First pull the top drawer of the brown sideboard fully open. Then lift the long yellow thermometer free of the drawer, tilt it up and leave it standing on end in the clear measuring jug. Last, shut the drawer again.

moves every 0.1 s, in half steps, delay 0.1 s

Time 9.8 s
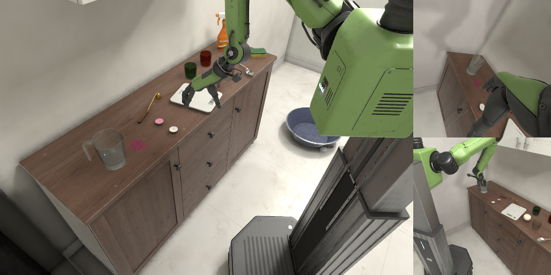C545 R500649436500600500400500502096t515488623i521606624m504606625r487607622e528536469

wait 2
Ri501500500r500489501
Ri502500500m501500500r500458494
Ri502500500m502500500r502437467
Rm502500500r503449447
Rr502478457
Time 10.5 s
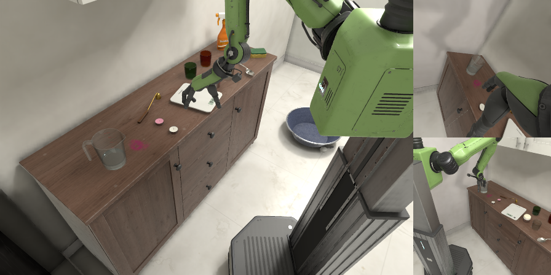C545 R500649436500600500400500502096t515488623i523605624m505606625r488563613e528536469

Rr501496479
Rr500499493
Rt500501500i501498501m500499500r500500495
R502502504497502499500t500509501i500488501m500491500
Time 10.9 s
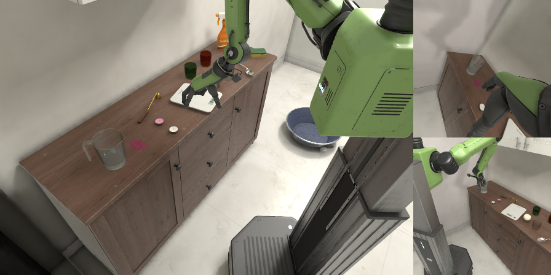C545 R500649436500600500400500502096t515488623i523606624m506606625r490539570e528536469

R505506507493508499500t500511501i500486501m500488500
R509514516488514498500t500514501i500488500m500488500
R515522524481522497500t500512500i500490499m500488500
R520528531474528496500t500513500i500489500m500488500
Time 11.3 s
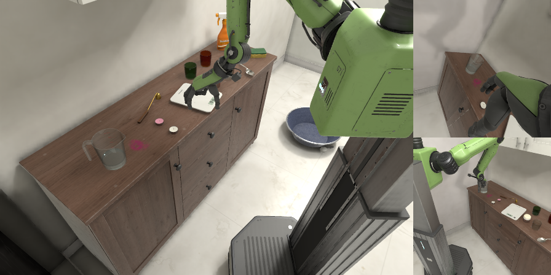C545 R501651437501600495400501508079t515499624i523591626m506595625r490540566e531538474

R525536537470534496500t500506500i500495500m500489500
R529540542471538497500t500506500i500495500m500495500
R532544543469542498500t500501500i500499500m501500500
R533546542469542498500t501512499i500493500m500496499r500500498
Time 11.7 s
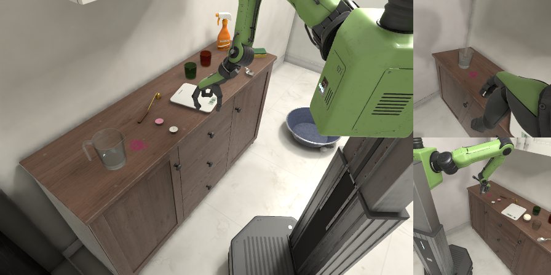C545 R506658444500597474405508531057t515510624i523582625m506582625r490540566e549552490

R534548544471542499500t500502500i500499500m500498500r500501500
R535550546472544501500t500510499i500494499m500493499r500500499
R535550546473546503500t499496500i500502500m500501500r500500501
R537552545476546504500m500501500
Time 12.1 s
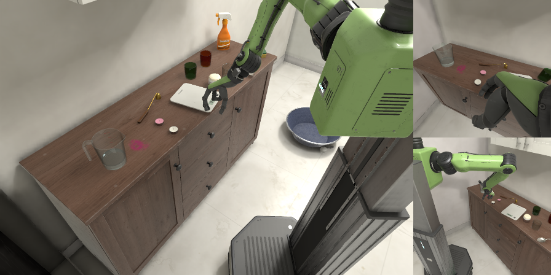C545 R512668453488588455420518557046t515517624i523578625m506579625r490540565e574570500

R539556546477546503500
R541558545479548502500
R540560544481548502500
R539562544484548503500
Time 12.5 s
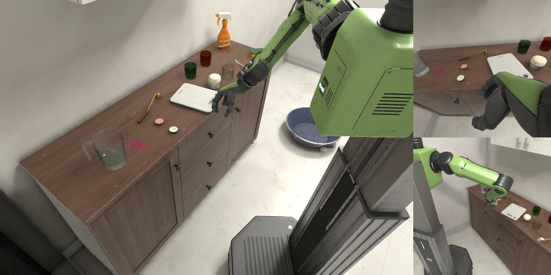C545 R520680463469579447443529577051t515514624i523580625m506580625r490540566e598588497

R539564544486550502500
R538568542486550502500
R535570541487550501500
R534570540487550501500
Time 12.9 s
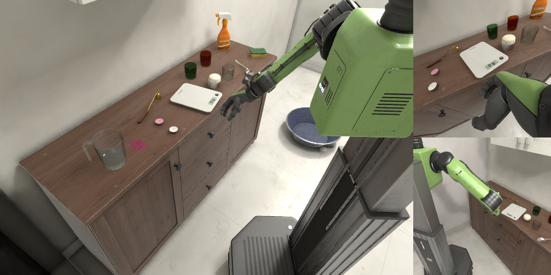C545 R528694473449572453473538589051t515513624i523580625m506580625r490540566e615605487

R532570539488552498500
R529572538490552498500
R524572535490552498500
R513570531490550498500
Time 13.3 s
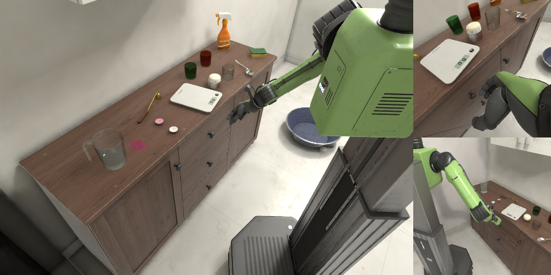C545 R534709482434569470508546588051t515513624i523580625m506580625r490540566e621619474

R501566523491550499500
R487558514491544499500
R475546507492538501500
R472534501494528501500
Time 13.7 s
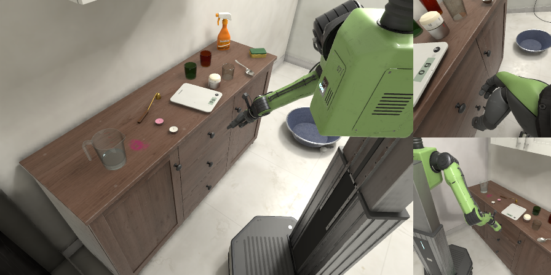C545 R535723488427567490538553576051t515513624i523580625m506580625r490540566e616633463

R478522499496520500500
R487512499497510499500
R496504500500504500500
R500500500
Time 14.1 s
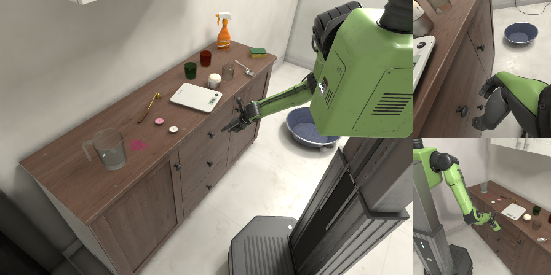C545 R530729489426567499549556567051t515513624i523580625m506580625r490540566e610639458

hold
R500498500500500500500
R496504500
R487512501
R473522503
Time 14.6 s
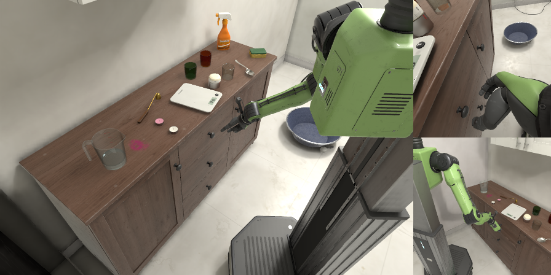C545 R529729489426567499549556567051t515513624i523580625m506580625r490540566e609640457

R463530505499500503500
R457534506
R455534506t500501500i500499500
R457528507t500506500i500495500m500496500
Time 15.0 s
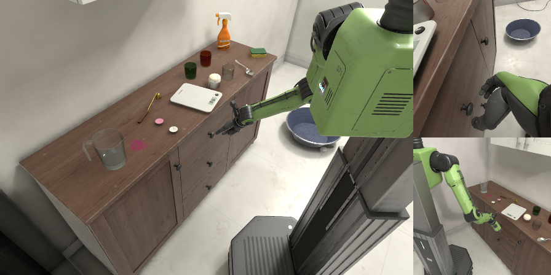C545 R522735490425566499549557567051t515513624i523580625m506580625r490540566e600644454

R466522506
R476516506i500495500m500496500
R483512505t500504500i500495500m500496500
R490506502i500495500m500496500
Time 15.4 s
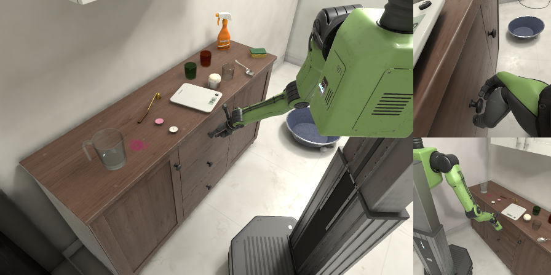C545 R514740491425566499549557567042t515519624i523575625m506576625r490540566e589647451

Rt500503500i500495500m500496500
R500500500t500503500i500495500m500496500
Rt500503500i500495500m500496500
Rt500504500i500495500m500496500
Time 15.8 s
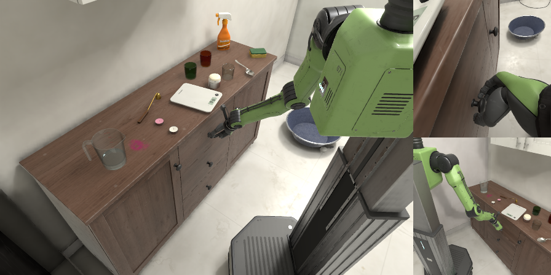C545 R513741491425566499549557566033t515522624i523569625m506571625r490540566e586647451

Rt500504500i500499500m500499500
Rt500501500i500498500
Rt502517496i499491497m500492497r500500498
Rt504532489i498483494m499484494r500500497
Rt505540482i497479492m499479491
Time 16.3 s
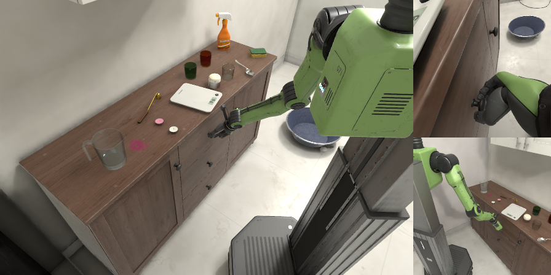C545 R513741491425566499549557567025t515526624i524564625m506569625r490540565e586647451

Ri497482493r500500497
Rt506539482i497483494m500477490r500500497
hold
R507500497499502498500r500501497
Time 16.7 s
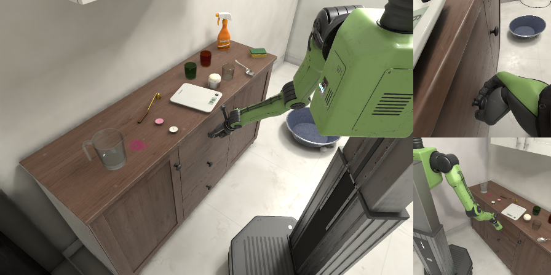C545 R513741491425566498548557567022t515528624i524561624m506569625r490540561e586647451

R516500491
R528500484497502499500
R538500477497500499500t505538482r500501497
R551500467495500498500
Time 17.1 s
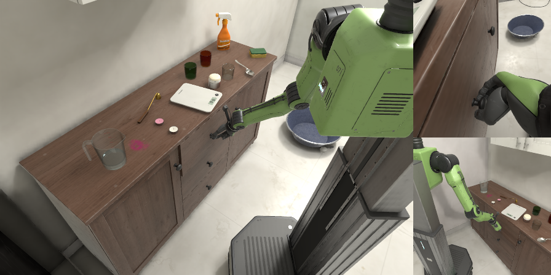C545 R516741488425566498548558566022t515528624i525561624m507569625r490541559e589647450

R561500459493500499500
R571500452493498499500
R574500449492496497500
R576500448492496497500
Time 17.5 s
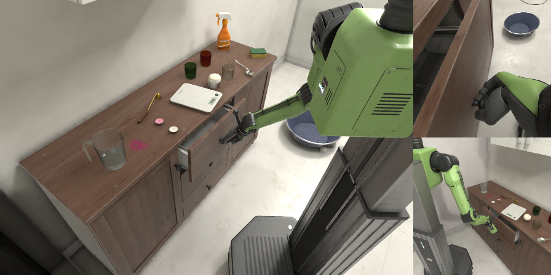C545 R529741479425566493547560564021t514528624i525560624m507569625r490542556e602646449

R576500448490496498500
R576500448490496498500
R575500446490496498500
R575500446490496498500t507540481i497486495r500501500
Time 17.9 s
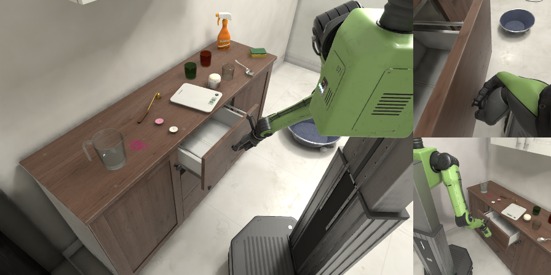C545 R544741468427567487546563562021t514527624i524559624m507569625r490542556e616643446

R577500445491496499500
R578500444491496499500
R578500444491496499500
R575500446491496499500
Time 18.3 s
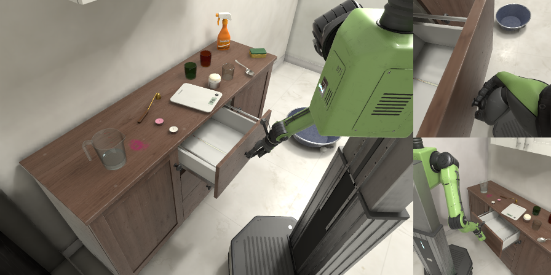C545 R558741457428566480545567559021t514527624i525558624m508568625r490543556e627638442

R568500451493496499500
R555500461495496498500t509541480i497488495
R543500468496498500500
R534498477496498500500
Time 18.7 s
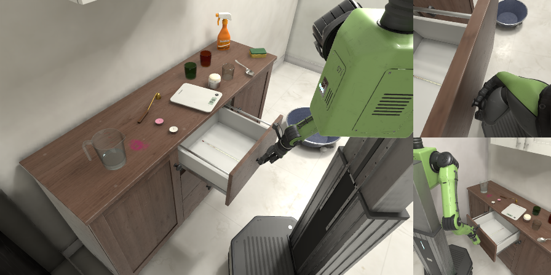C545 R570741448429566475544569557021t514527624i524558624m508568625r490543556e635634438

R529498481
R523500483
R522498486
R517498488497500499500
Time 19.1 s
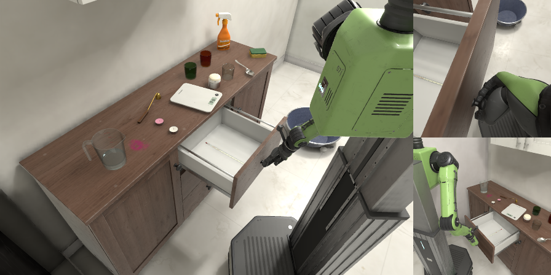C545 R574741445429566474544570556021t514527624i524558624m508568625r490543556e638633436

hold
Rt509541479m497477489
hold
hold
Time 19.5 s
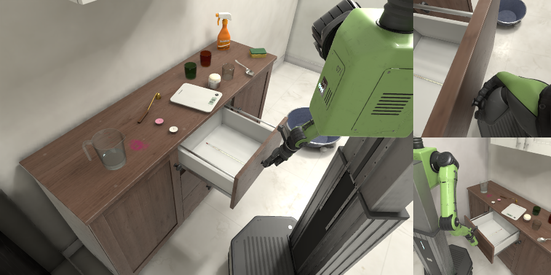C545 R574741445429566473544570556021t514527624i525558624m506568625r490543556e638633436

R514500492
R519500489
R522498486
R526498484497500499500
R528500484
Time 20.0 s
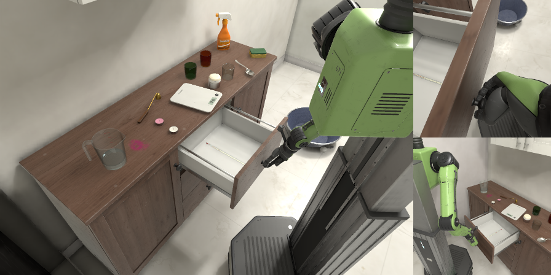C545 R574741445429565473543570556021t515527624i525559624m505568625r490543556e639632436

R503498501500502500500t504539481i496484493m500479491
R503498501
hold
hold
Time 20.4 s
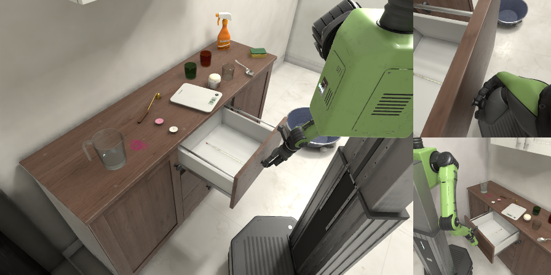C545 R574741445429565473543570557021t514527624i525558624m505568625r490543556e638633436

R506498498499500498500
Rt507540481i496486494
R506498499t503522493i498493497m501489496
R505498502t499500500i500499500m500499500
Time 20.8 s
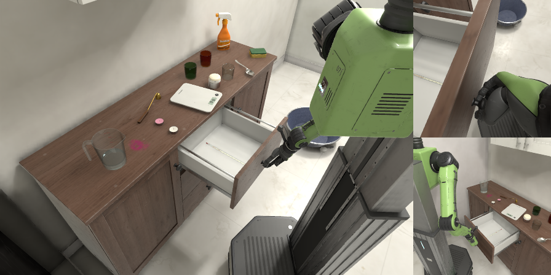C545 R574741445429566473544570556021t514527624i525558624m505568625r490543556e638633436

R503498503t500498500i501501500m500501500
Rt500498500i500503500m499503500
Rt500498499i500504500m500504500
Rt501494500i501511501m500508500r500499502
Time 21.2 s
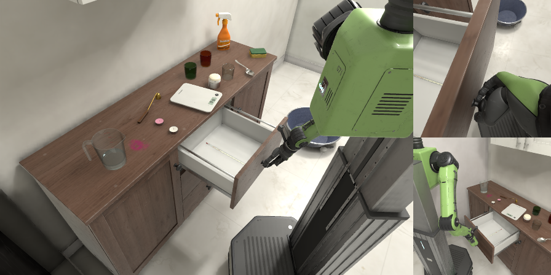C545 R575741445429566473544570557026t514523624i525560624m505570625r490543556e638633436

Rt501485500i502522501m501515500r500499505
Rt501486500i499524501m501514500r500499505
R503494501t501491500i498514500m501507500r500499506
R509486507t500498500i498504500m501501500r500499505
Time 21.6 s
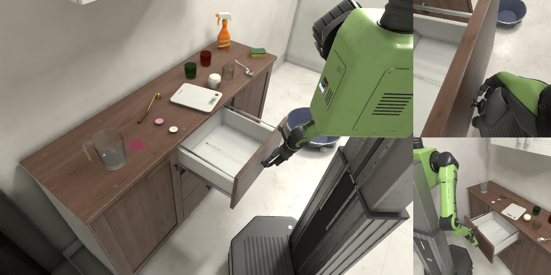C545 R575741445429566473544570556056t515511624i526581625m505584626r490542560e639632436

R519476514500500500500i499499500r500499504
R528468519
R528468519
R522474517
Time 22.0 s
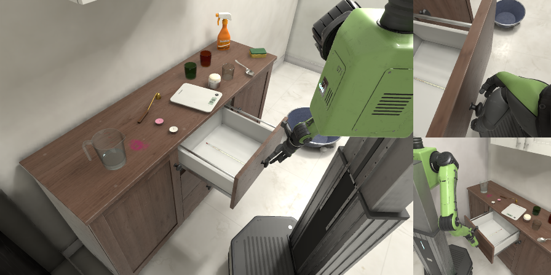C545 R579736448430566473544570556061t515509624i524585625m506585626r490541565e642628439

R514482512
hold
hold
R500500500
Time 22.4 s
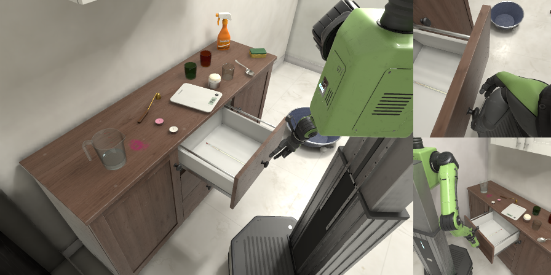C545 R582732450430566473544570556061t515509624i524585625m506585626r490541566e645623443

hold
Ri499501500m500499500
Rt500495501i498506501m499488496
Rt500487501i495514501m499467479
Rt501482499i494515499m500463461
Rt501484498i494514497m501475457
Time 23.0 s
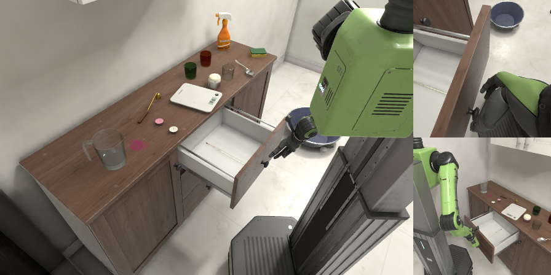C545 R582732450429566473544570556062t515503625i522592626m505569619r490541566e645623443

Rt500491498m501491471
Ri498504499
Rm500499496
hold
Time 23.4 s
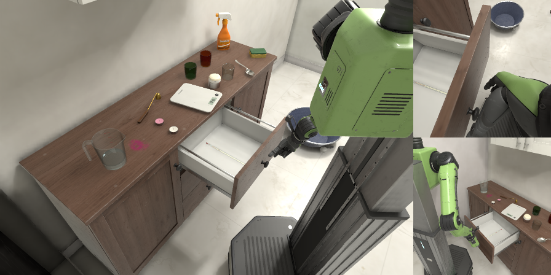C545 R582732450429566473544570556072t515488623i516606624m506544576r490541566e645623443

hold
R499494498500500496500t500508501i500492501
R499486498503500492500t500511501i500489501
R498476496503498488500t500513501i500488501
